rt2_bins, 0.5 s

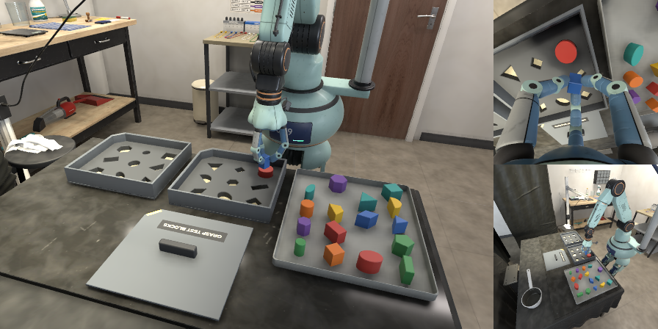R 353 -16 860, 2 1 -100, 76 65 2, 20, tips 0 -19 146, 15 9 146, -15 9 145. Base. Camera 1091 143 1280, -83 -23 -51, -29 96 3

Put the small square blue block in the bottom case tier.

0 99 72 102 128 128 99 245 128 128 128 127 129 128 128 128 128 128 128 128
